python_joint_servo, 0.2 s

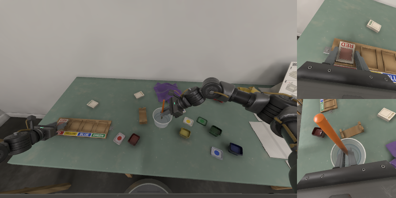R joints 68 38 -79 104 -52 0 62, 507 -82 98, 5 67 -74, 100 -7 0, 10. L joints 70 84 -126 105 18 -17 -95, 473 543 30, 78 -6 -62, -8 -100 0, 51. Torso joints 768. Base. Head 0 48. Camera 129 0 642, 67 0 -74, 0 -100 0
right.servo_j([1.178, 0.664, -1.387, 1.815, -0.909, 0.004, 1.088])
right.gripper.move(0.010)
left.servo_j([1.223, 1.462, -2.192, 1.837, 0.309, -0.297, -1.663])
left.gripper.move(0.051)
torso.move(0.768)
base.move(0.000, 0.000, 0.000)
head.move(0.000, 0.839)

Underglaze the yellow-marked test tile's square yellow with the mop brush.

right.servo_j([1.178, 0.664, -1.388, 1.814, -0.909, 0.004, 1.087])
right.gripper.move(0.000)
left.servo_j([1.224, 1.461, -2.192, 1.835, 0.308, -0.296, -1.662])
left.gripper.move(0.041)
